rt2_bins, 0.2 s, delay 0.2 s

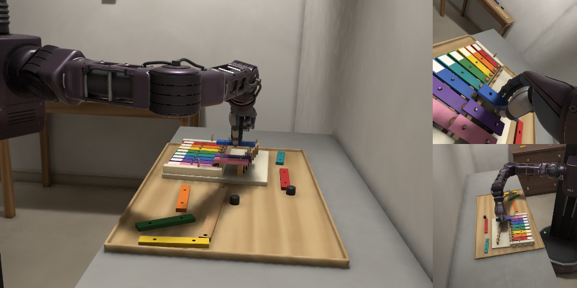R 442 -399 93, 0 0 -100, 90 44 0, 17, tips 12 22 105, 21 52 106, 5 53 105, -8 35 47, -18 34 43. Base. Camera -532 -981 401, 80 53 -27, 56 -83 4

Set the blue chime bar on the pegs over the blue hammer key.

0 128 128 127 128 128 128 247 128 128 128 128 128 128 128 128 128 128 128 128 128 128 128 128 128 128
